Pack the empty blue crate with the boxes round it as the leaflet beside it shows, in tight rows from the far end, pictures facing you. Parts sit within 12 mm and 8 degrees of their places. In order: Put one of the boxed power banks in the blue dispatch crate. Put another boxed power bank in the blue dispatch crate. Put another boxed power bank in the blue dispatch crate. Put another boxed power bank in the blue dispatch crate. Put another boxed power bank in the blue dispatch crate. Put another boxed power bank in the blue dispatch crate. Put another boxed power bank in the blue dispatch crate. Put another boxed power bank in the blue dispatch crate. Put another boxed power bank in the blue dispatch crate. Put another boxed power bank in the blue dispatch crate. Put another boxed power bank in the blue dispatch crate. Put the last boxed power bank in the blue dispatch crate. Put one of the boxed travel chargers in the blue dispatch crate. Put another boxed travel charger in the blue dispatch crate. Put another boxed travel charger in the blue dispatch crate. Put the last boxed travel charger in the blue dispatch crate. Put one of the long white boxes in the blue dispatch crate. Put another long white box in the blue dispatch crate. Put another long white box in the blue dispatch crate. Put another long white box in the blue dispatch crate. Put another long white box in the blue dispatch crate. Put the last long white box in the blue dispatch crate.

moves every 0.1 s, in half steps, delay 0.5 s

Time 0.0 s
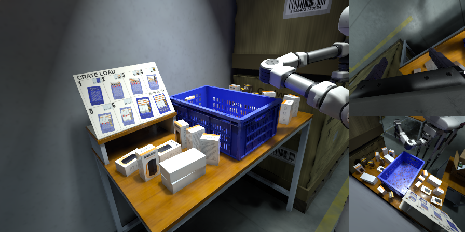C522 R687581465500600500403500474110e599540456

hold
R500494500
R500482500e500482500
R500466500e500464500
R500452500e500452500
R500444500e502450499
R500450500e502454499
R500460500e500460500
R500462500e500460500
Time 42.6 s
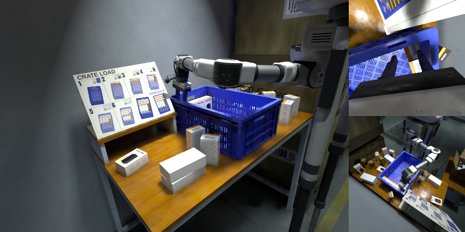C522 R498582501490599511447485583052e540528412

R579500581489598505500
R576500578489598505500
R573502577492596506500
R572502575492596506500
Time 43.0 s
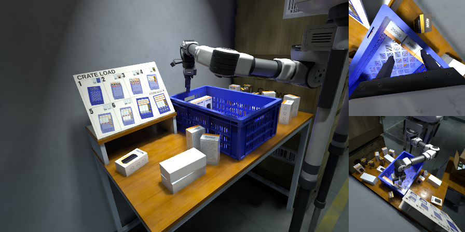C522 R511568514491599509505491599070e539521422

R574500575491598505500e504512583
R572500575493598504500
R571502574493598504500
R570506572493598504500
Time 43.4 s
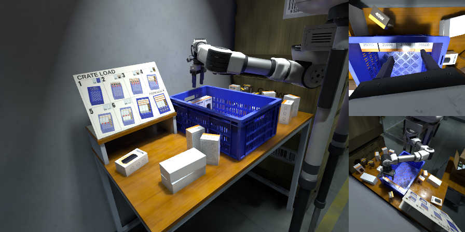C522 R527568531493599508569500572070e537520437

R570508572493598504500
R570512572495598503500
R571514574495598503500
R571518574495598503500
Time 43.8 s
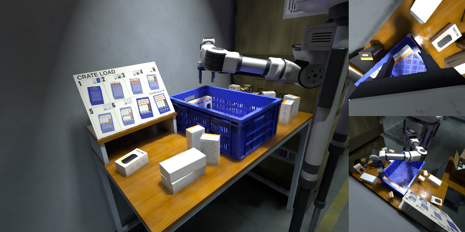C522 R543568547494600506599505510070e538522454

R572520575495598503500
R573520577496598500500
R577520580496598500500
R578520582496598502500
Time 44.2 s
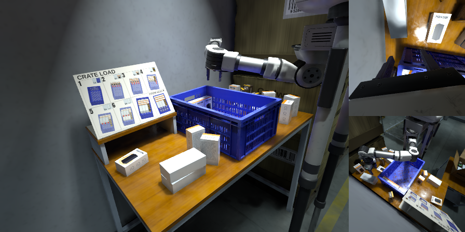C522 R555569560495600504587506451070e543524471

R582520586498600501500
R586522589497598499500
R590524593497596499500
R590526593497590499500
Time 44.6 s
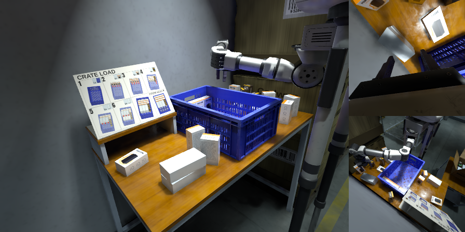C522 R573574578497600502526503403070e552526489

R571534574500570500500
R544540547502546499500
R518532522502524499500
R505516509
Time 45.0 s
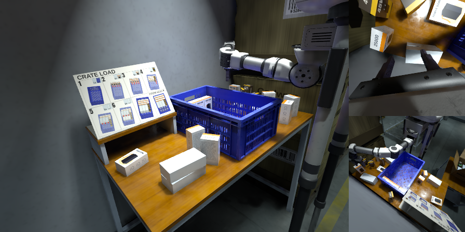C522 R587577593498600501464500407070e569529507

R499504503
hold
hold
R499524498
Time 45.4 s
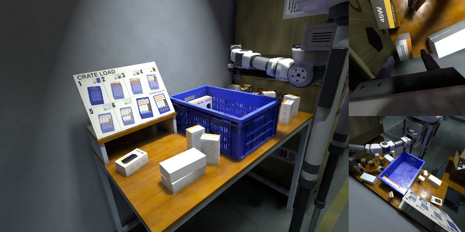C522 R604584609499600499420499440070e591533521

R500546500
R500558500
R501550502500500500472
R500532500
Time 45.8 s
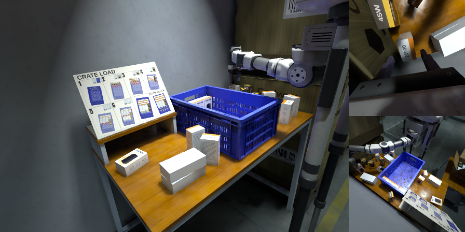C522 R605587611499600500416499446070e593534522

R500514500
R500504500
hold
hold
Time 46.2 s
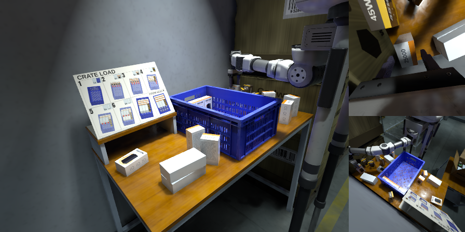C522 R605596611499600500416499446070e592538522

R500502500500500500494
hold
hold
R498476496
R494446488
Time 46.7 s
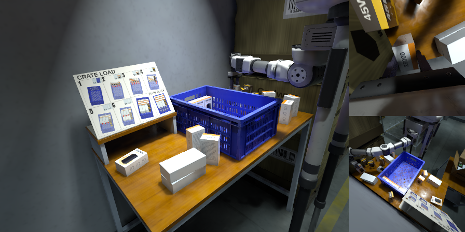C522 R605599611499600500416499446047e592540522

R477414464
R462398439
R450392424
R450392420
R452390419
R452388419
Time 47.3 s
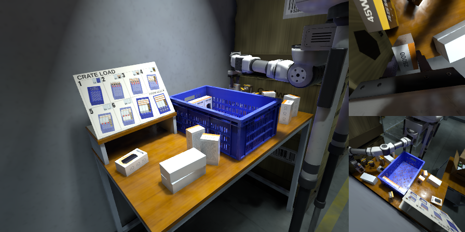C522 R605595610499600500416499446047e590538521

R451388417
R451390417498498501500e456434428
R451392417501484502500e463426423
R447398415503464501500
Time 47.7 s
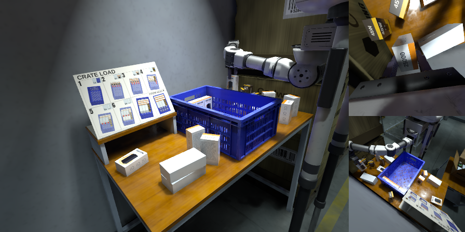C522 R596574596499600500416500446047e572527509

R440418405504438503500
R434442397505418502500
R431468391508406503500e452478381
R433486391510402502500e457490376
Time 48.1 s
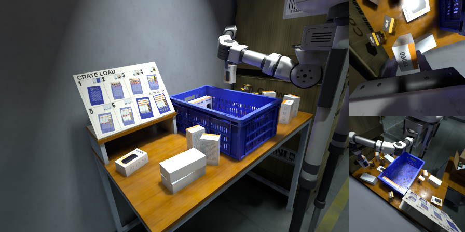C522 R586552580499600500416499445047e561515495

R434494392511400499500
R432498393510400497500
R431510391512404496500
R436530396513410498500
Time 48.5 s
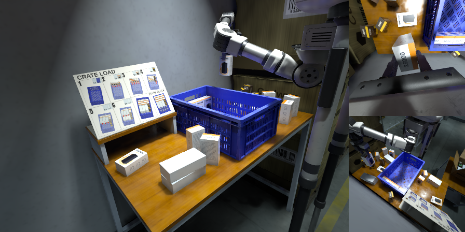C522 R574535561497600503444501417047e552504476

R455572424510428497500
R475610459507450496500
R491634487504474498500
R496638497
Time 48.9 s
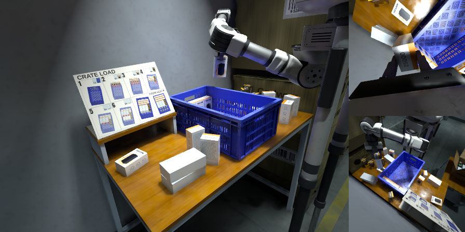C522 R560534538494600507511508401047e545502450

R500638500
R502634499
R502618499
R502594499
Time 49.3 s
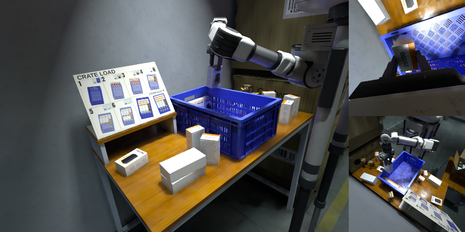C522 R550548522491599511559514420047e542506428

R500556500
R500522500
hold
hold
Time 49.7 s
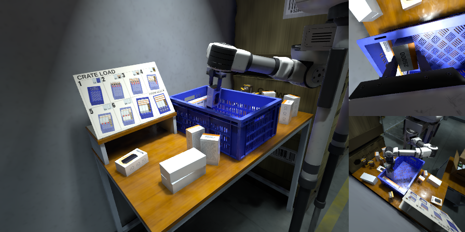C522 R549577522490599511562515423047e538519427

hold
hold
hold
R499496498
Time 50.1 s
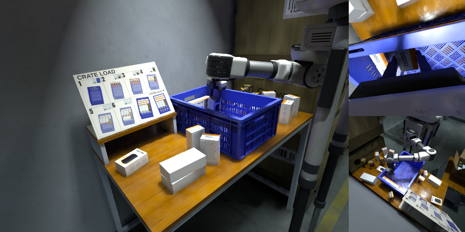C522 R549591522490599511562514423047e537525427

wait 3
R496506513
R492516524
R491520527
R494518523501500502510
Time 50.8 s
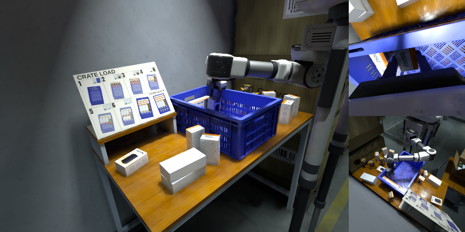C522 R549591522490599511562514423047e537525427

R496510513501500502505
hold
hold
hold
